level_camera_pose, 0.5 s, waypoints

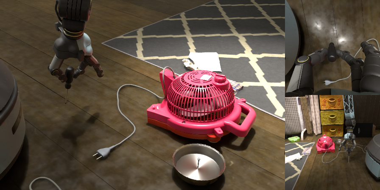R -237 539 982, -20 94 27, 81 0 58, 19, tips 0 -24 175, 30 95 176, 0 18 176, -30 99 175. Camera 707, 1 53 85, 100 -1 0
R441635496480594527581500558019t500500500i500500500m500500500r500500500

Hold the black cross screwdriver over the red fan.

R446631497473594522586513550004t500515494m500479491
